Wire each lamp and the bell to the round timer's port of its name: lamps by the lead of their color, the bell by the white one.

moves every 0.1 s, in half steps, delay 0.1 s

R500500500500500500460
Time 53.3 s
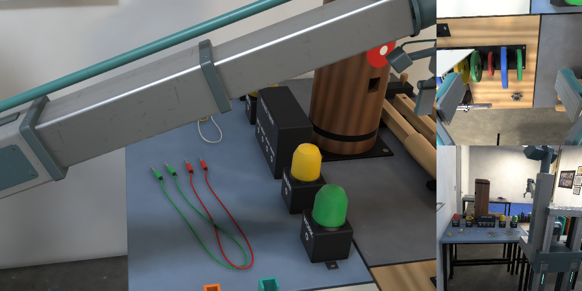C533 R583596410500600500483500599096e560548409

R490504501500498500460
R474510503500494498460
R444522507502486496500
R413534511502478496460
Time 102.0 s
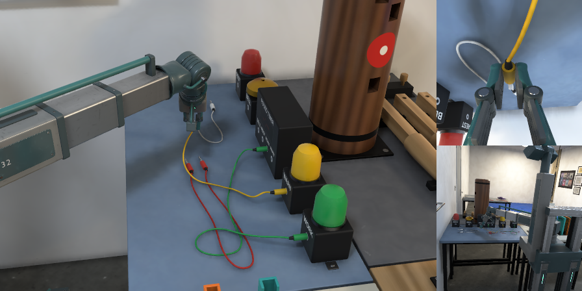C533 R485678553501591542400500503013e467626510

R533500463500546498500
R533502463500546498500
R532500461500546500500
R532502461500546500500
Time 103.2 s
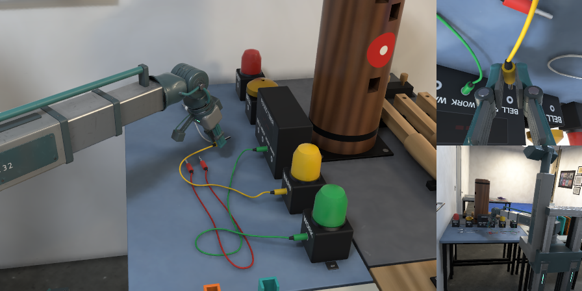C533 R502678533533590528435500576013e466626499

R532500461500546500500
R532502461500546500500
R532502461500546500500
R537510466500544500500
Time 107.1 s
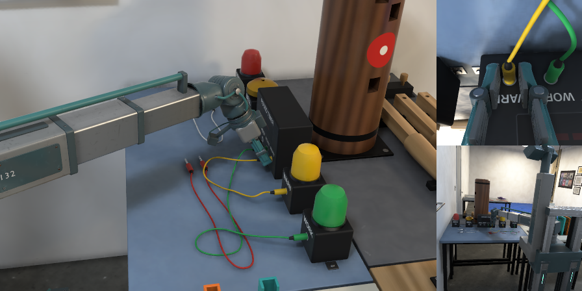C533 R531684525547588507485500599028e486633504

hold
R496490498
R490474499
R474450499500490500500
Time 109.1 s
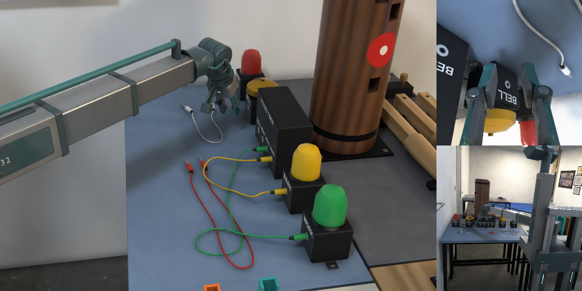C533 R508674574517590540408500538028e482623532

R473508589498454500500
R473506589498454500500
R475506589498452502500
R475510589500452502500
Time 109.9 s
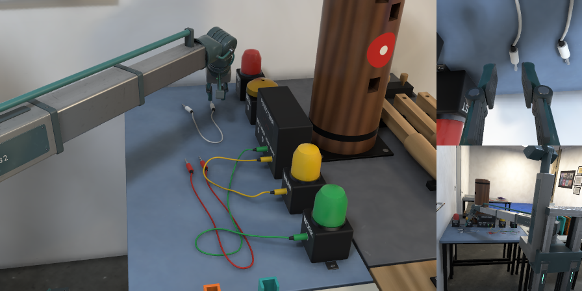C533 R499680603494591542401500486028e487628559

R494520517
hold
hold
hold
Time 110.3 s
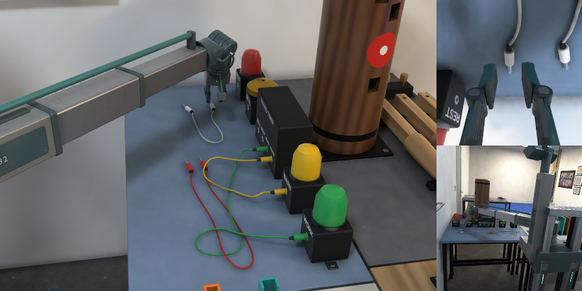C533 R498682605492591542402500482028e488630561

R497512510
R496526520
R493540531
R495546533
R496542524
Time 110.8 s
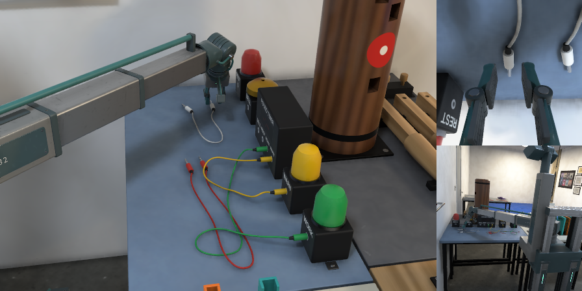C533 R497687608492591542402500482028e487635565

R497536514
R499524506
hold
hold
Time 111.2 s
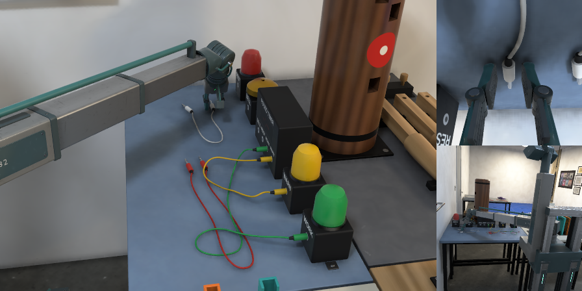C533 R497693611492591542402500482028e487639567

R500500500500500500472
hold
hold
hold
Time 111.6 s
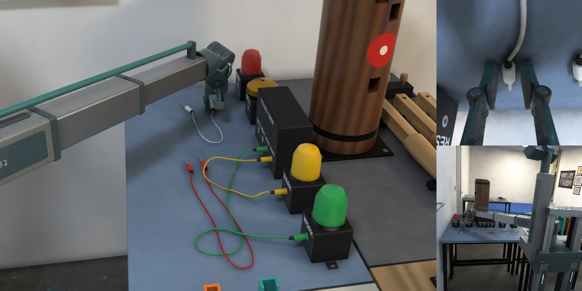C533 R497693611492591542402500482016e487639567

hold
hold
hold
hold
R500482498500502500500
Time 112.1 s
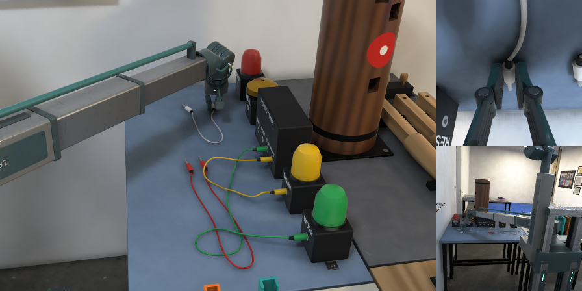C533 R497693611492591542402500482013e487639567

R502462496500506500500
R504430483500516500500
R507414469500530500500
R508428455500540500500
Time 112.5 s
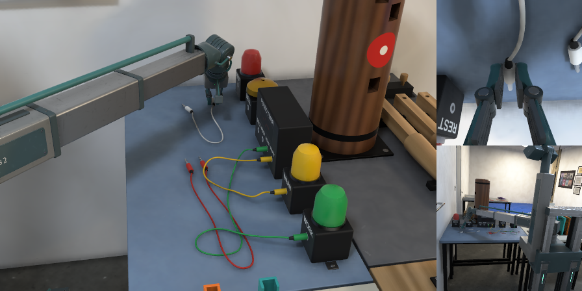C533 R498683609496591542400500490013e485631564

R509454449500546500500
R509484445500546500500
R511494445500546500500
R508500443500546500500
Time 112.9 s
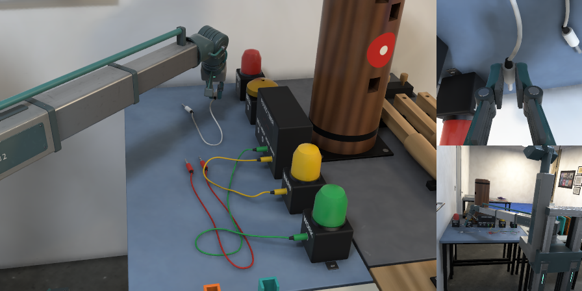C533 R499678599507591542402500518013e480626555

R508502443500546500500
R508502443500548500500
R508502443500548500500
R508500443500548500500
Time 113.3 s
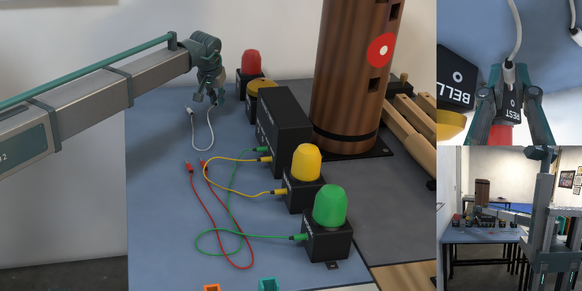C533 R501678590519590538411500545013e475626548

R508502443500546500500
R508502443498546500500
R508502441498546500500
R508502441498546500500
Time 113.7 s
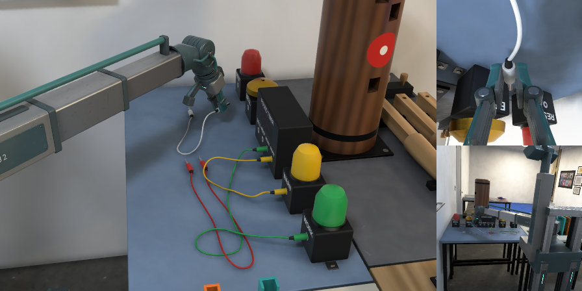C533 R502678580528591531426500568013e471626542

R508502441500546500500
R508502443500548498500
R508500443500548498500
R507500443500548500500
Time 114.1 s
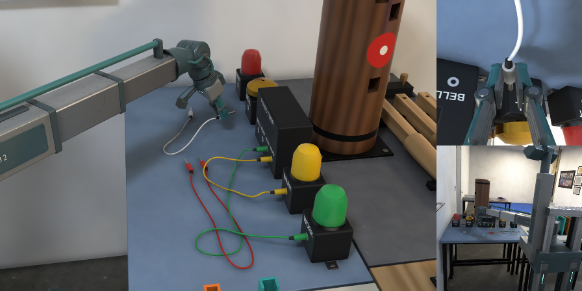C533 R504678569536591522448500586013e468626537

R508502443500546500500
R515510450500544500500
R524520459500540500500
R532530475500532500500
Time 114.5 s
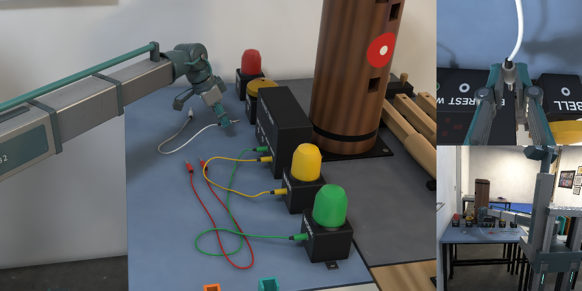C533 R506680560541591512473500596013e468628534

R533532489500524500500
R524524498
R512512501498506500500
R502502502
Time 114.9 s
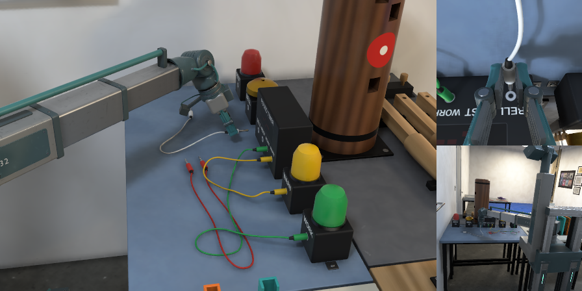C533 R511684559542591507483500599013e472631535

hold
hold
R510500503
R522500504
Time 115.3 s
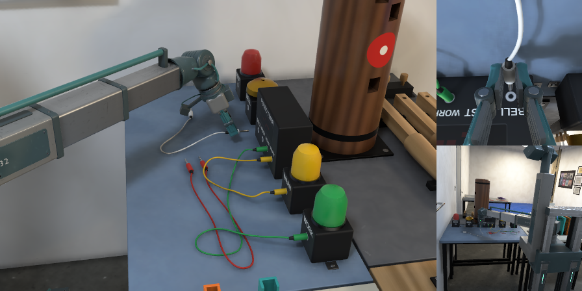C533 R511684559542591506484501599013e472631536

R535500507
R539500506502502500500
R537500506
R533500505
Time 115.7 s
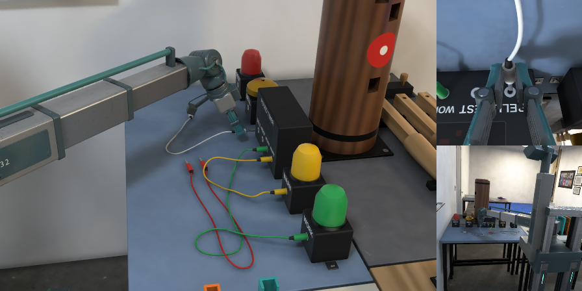C533 R517684560542591507484500599013e478631537

R531500505
R531500505
R535500507500498498500
R539500506
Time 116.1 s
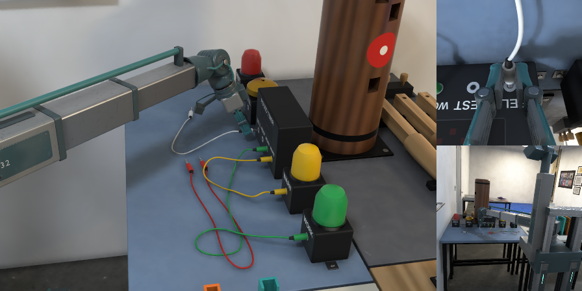C533 R522684561541591507484500599013e482631538

R539502508500500496500
R541502508501500494500
R539502508
R527502505
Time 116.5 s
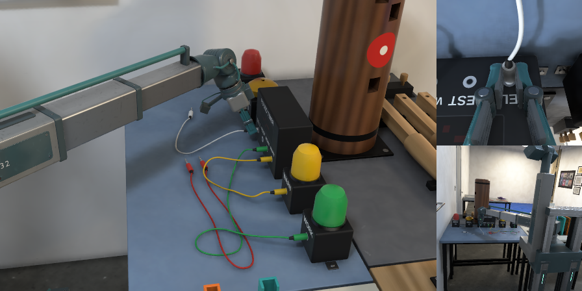C533 R525684562541591506484500599013e486632539

R515502505
R508500503502500496500
R502500502
R498500500500500498500
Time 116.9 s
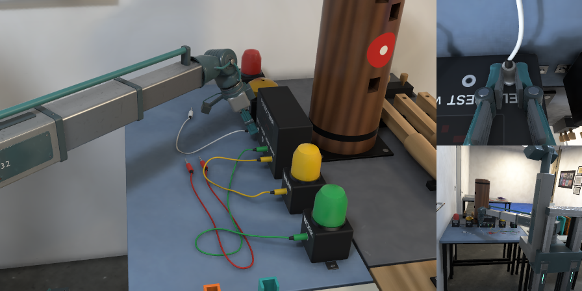C533 R525684562542591507484500599013e485631539

hold
hold
R498500500500500500500
hold
hold
R498500500500500500515
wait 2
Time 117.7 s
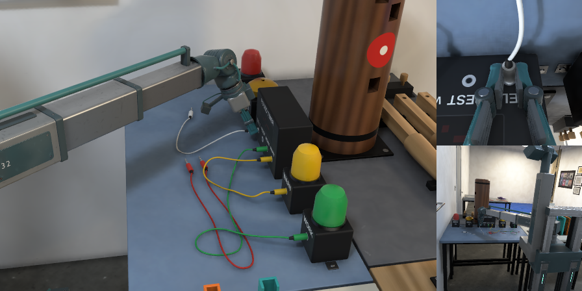C533 R525684562542591507484500599013e485631539

hold
hold
hold
R500496500
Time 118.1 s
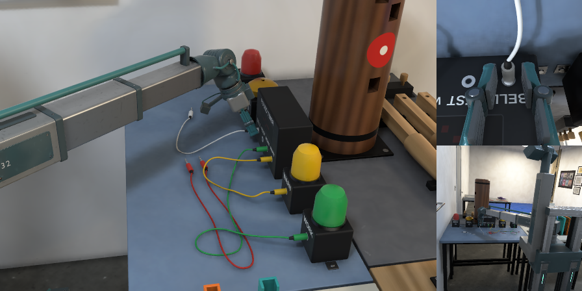C533 R525684562542591507484500599028e485632539

R496484498
R486466497500496500500
R465444495500486500500
R445430497500474500500
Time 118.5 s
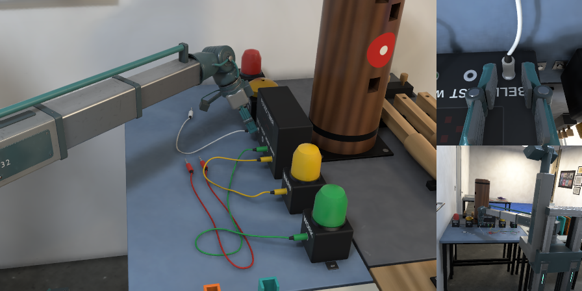C533 R523679561542591508482500598028e483627538

R438440508500464500500
R442464522500458500500
R449490533500456500500
R454502539500456500500
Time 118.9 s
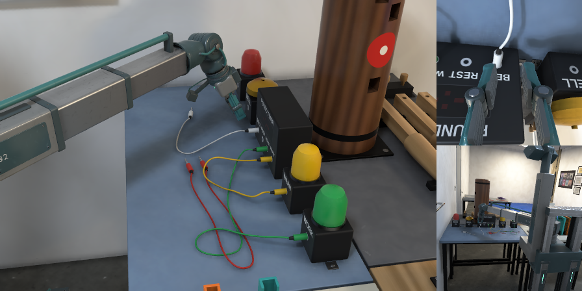C533 R512672564539591517459500591028e475620535

R456506540500456500500
R458506540500454500500
R456508540500454500500
R456508538500454500500
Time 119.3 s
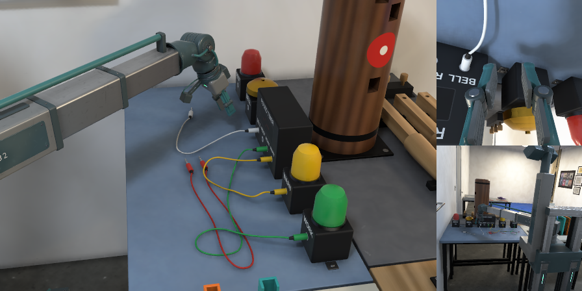C533 R505673571533591527436501577028e471621536

R454508539500456500500
R456508538500456502500
R456506538500456502500
R456506538500456502500
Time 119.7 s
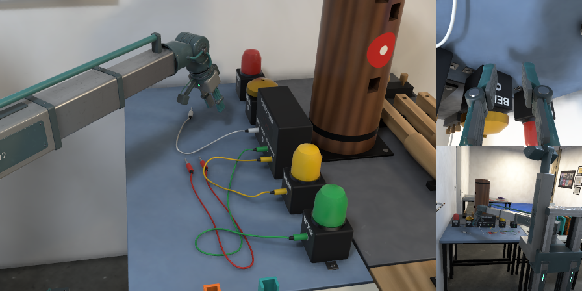C533 R497674578524591534418500557028e468622538

R454508539500456500500
R454508541502456500500
R454508541502454500500
R456508538500454500500
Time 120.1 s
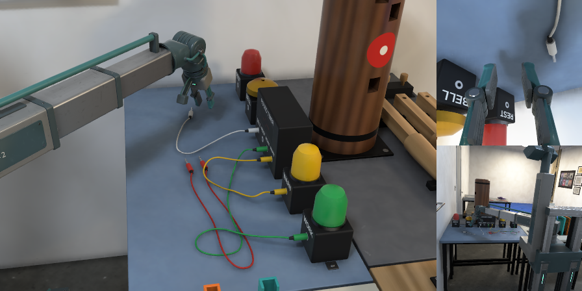C533 R489675585515590540406500534028e466624541

R455518537500456500500
R455526537500458500500
R461536530500466502500
R470534523500476502500
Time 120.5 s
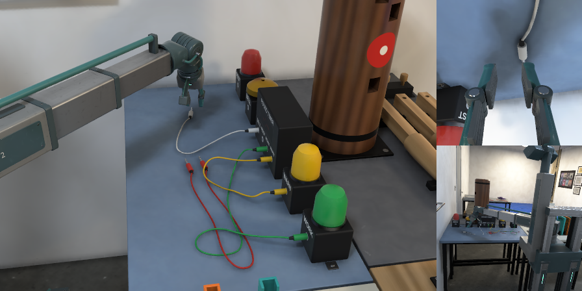C533 R481679591504591542400500509028e465627546

R483526512
hold
hold
R500500500500500500500
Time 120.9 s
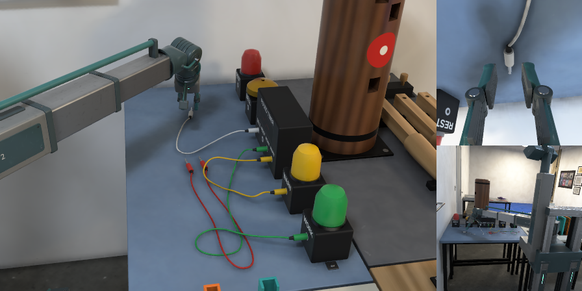C533 R479682592501591542400500503028e465630547

hold
R500502502
R501512512
R500524522
R501538530
R501544532
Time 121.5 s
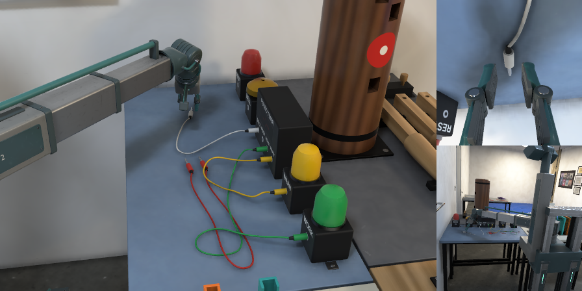C533 R479686595501591542400500503028e465633550

R502544524
R502538516
R501524506
hold
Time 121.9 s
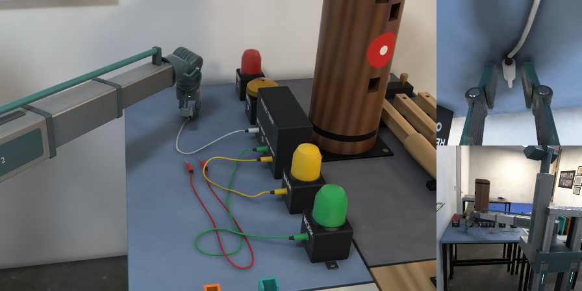C533 R479693599501591542400500504028e465639554

hold
R498500500500500500472
hold
hold
R500500500
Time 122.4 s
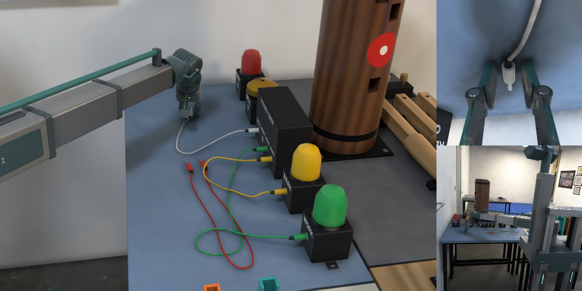C533 R479693599501591542400500504023e465639554

hold
hold
hold
hold
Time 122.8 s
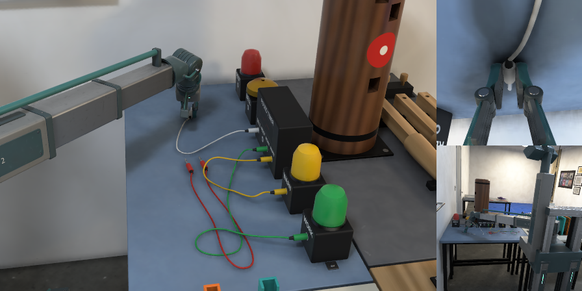C533 R479693599501591542400500504013e465639554

R502484500
R506464499500504500500
R516434496500516500500
R526416495500528500500
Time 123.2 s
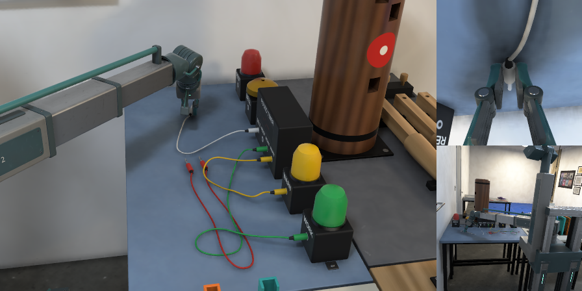C533 R480688599502591542400500506013e465634553

R529428493500538500500
R529452493500542500500
R525480493500544500500
R524492496500544498500
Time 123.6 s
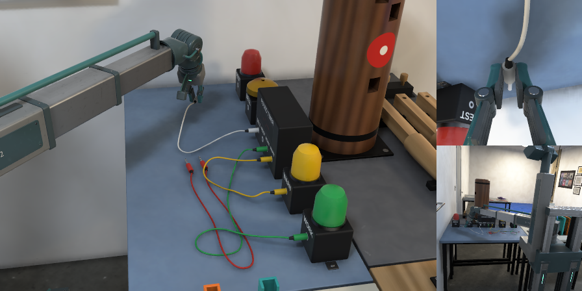C533 R485678597512591540405500530013e465626553

R522498494500544498500
R522502494500546500500
R522502494500546500500
R522502494500546500500
